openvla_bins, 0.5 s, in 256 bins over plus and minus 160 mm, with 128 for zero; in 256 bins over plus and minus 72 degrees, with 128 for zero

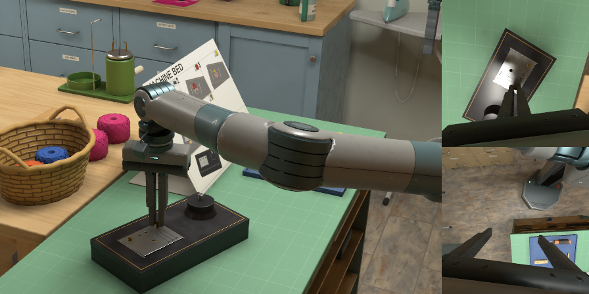R 577 -275 1931, -3 91 42, -56 33 -76, 128. L -131 148 1490, -3 90 43, -99 -8 10, 8. Base. Camera 843, 3 -91 -42

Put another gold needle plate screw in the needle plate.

128 128 128 128 128 128 255 128 132 131 128 128 128 0 128 128 128
